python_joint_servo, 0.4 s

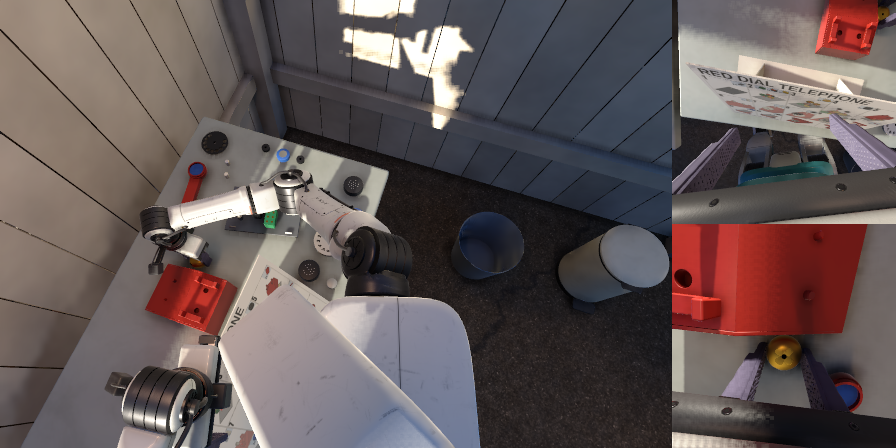R joints 39 42 -38 80 -127 95 128, 499 -354 14, 0 0 -100, 95 -32 0, 48. L joints 111 8 -83 106 -67 94 -80, 303 -33 318, 0 0 -100, 0 -100 0, 128. Torso joints 390. Base. Camera 103 -60 1058, 2 -36 -93, -100 -3 -1
right.servo_j([0.685, 0.738, -0.663, 1.404, -2.209, 1.655, 2.241])
right.gripper.move(0.048)
left.servo_j([1.944, 0.141, -1.441, 1.852, -1.164, 1.634, -1.393])
left.gripper.move(0.128)
torso.move(0.390)
base.move(0.000, 0.000, 0.000)

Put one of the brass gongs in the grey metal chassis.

right.servo_j([0.672, 0.839, -0.594, 1.536, -2.137, 1.740, 2.315])
right.gripper.move(0.038)
left.servo_j([1.944, 0.140, -1.441, 1.852, -1.164, 1.634, -1.392])
